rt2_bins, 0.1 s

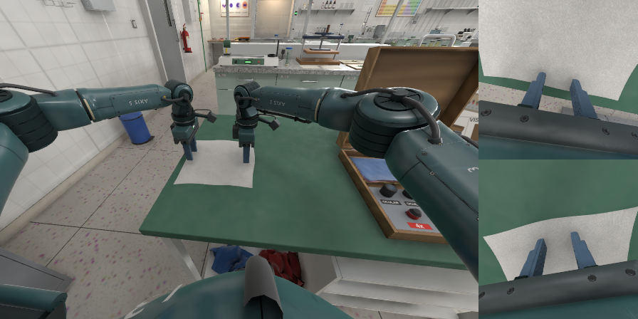R 557 27 828, 0 -1 -100, -100 -5 0, 40. L 551 223 830, 0 2 -100, -100 -2 0, 40. Base. Head 6 40. Camera 114 8 1182, 76 8 -64, 10 -100 0

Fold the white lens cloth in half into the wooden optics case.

0 128 128 126 128 128 128 162 128 128 126 128 127 128 162 128 128 128 128 128
